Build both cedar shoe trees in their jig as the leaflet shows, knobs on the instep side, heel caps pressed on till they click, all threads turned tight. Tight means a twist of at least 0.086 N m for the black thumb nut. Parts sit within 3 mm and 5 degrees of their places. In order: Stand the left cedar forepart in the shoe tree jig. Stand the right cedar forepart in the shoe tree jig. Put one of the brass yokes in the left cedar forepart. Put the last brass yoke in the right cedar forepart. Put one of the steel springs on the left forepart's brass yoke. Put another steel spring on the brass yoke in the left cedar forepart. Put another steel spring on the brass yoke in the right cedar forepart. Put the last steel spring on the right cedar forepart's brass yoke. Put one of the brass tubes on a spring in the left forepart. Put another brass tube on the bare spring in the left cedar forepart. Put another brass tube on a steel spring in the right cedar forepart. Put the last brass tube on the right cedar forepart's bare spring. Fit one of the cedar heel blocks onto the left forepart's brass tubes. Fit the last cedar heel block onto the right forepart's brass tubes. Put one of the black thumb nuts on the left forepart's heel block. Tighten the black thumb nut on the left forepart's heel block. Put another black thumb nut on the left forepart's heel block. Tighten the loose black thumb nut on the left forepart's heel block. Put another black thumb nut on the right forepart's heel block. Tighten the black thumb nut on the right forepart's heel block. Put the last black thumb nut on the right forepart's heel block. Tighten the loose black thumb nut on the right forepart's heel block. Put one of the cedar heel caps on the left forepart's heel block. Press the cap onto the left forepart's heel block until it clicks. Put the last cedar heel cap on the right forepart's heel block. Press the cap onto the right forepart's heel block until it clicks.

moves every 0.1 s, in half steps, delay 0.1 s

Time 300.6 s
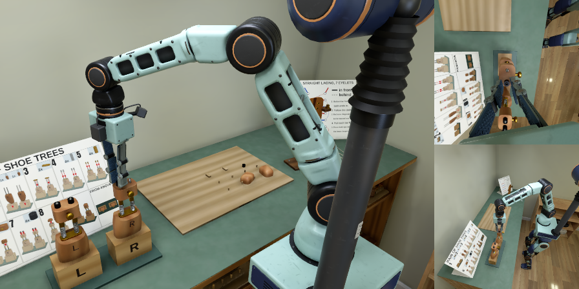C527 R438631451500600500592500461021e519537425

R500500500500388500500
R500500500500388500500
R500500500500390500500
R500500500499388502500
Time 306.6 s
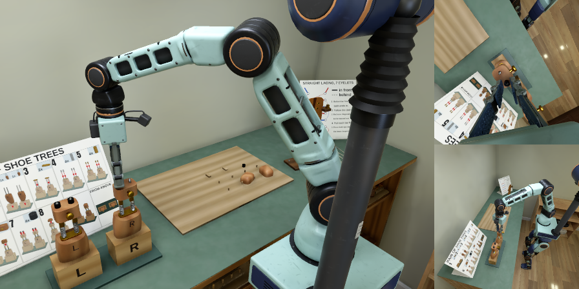C527 R438632451501600500551500414020e518538422

R500500500499390502500
R500498500500388500500
R500500500500388500500
R500500500499388502500
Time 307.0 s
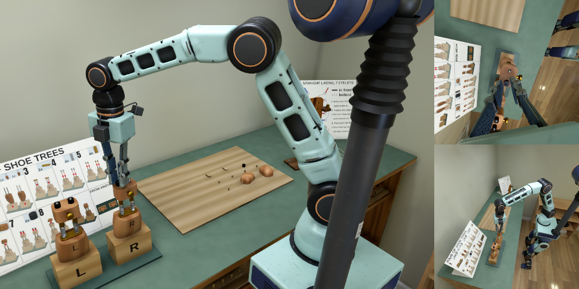C527 R438632451500600500596500471020e519537425

R500500500499388502500
R500500500500390500500
R500500500500390500500
R500500500500390500500
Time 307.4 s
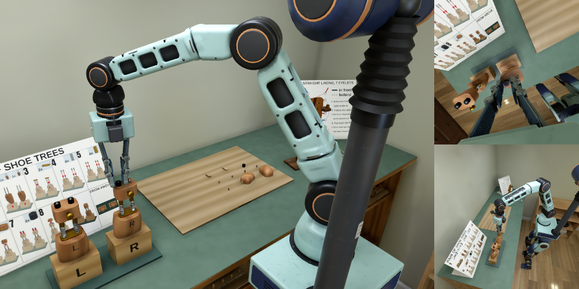C527 R438632451500600500579500561020e520538431

R500500500502390501500
R500500500499390502500
R500500500499388502500
R500500500500390500500
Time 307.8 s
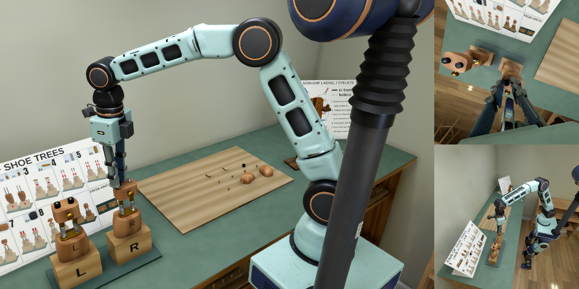C527 R438631451500600500507500600020e522538435

R500500500502388501500
R500500500500388500500
R500500500500390500500
R500500500500390500500
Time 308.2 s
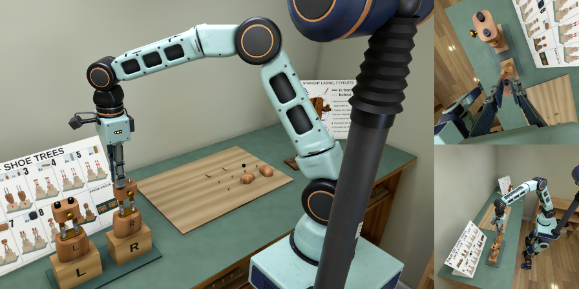C527 R438631451500600500430500571020e522539439

R501500498500390500500
R500500500499390502500
R500500500499388502500
R500500500500390500500
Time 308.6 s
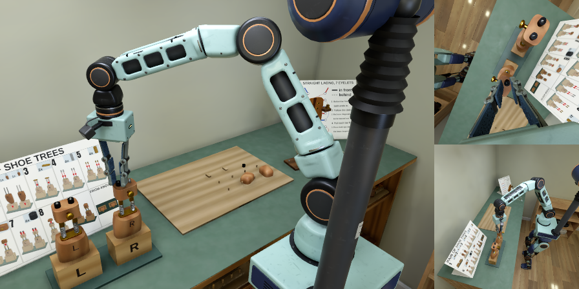C527 R438631451500600500400500505020e523540443

R500500500502398501491
R500500500500434500500
R500500500500478500500
hold
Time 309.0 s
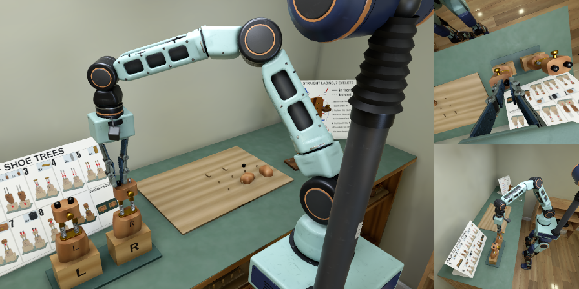C527 R438631451501600500421501439014e524542448

R500500500
hold
hold
R500500500500548500500
R500500500500594500500
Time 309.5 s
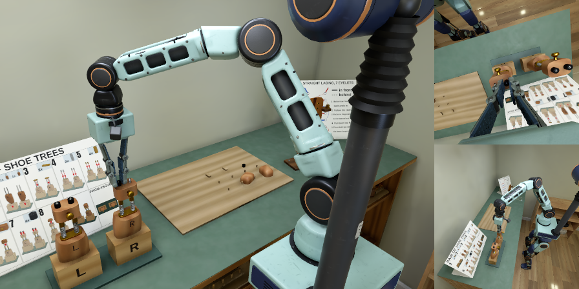C527 R438631451500600500418500443014e524541447

R500502500500610500500
R500502500500612500500
R500500500498612499500
R500500500498610499500
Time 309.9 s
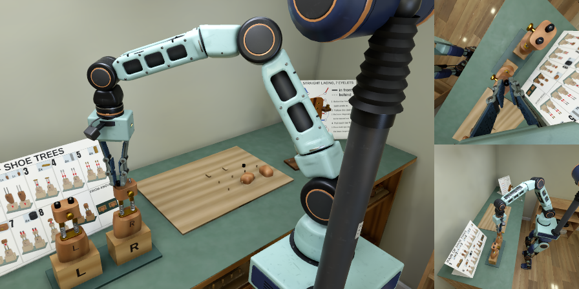C527 R438632451500600500403500522013e523539441

R500500500500610500500
R500500500501610498500
R500500500500612497500
R500500500500612500500
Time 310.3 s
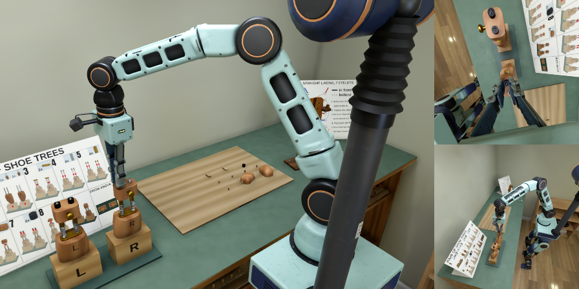C527 R438632451500600500451500587013e522538436

R500502500500612500500
R500502500500610500500
R500502500500612497500
R500502500500610497500
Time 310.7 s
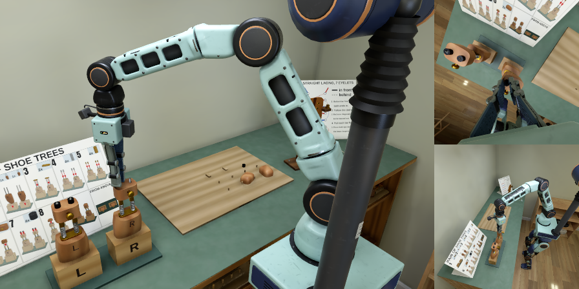C527 R438632451499600500534500594013e521538432

R500502500500610500500
R500502500500610500500
R500502500500612500500
R500502500501612498500
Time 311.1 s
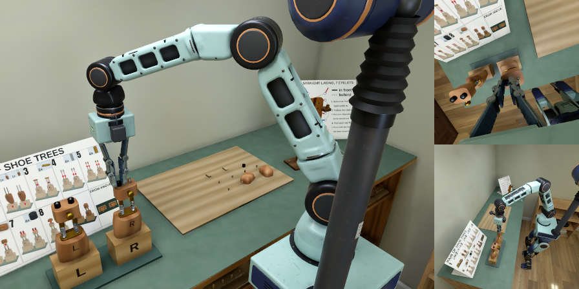C527 R438632451500600500593500538013e520537428

R500502500501612498500
R500502500498610499500
R500502500500610500500
R500502500500610500500
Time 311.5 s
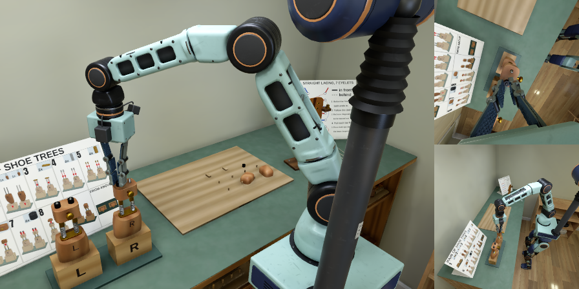C527 R438632451500600500594500465013e518537425

R500502500500610500500
R500502500498610499500
R500502500500612497500
R500502500501604498507
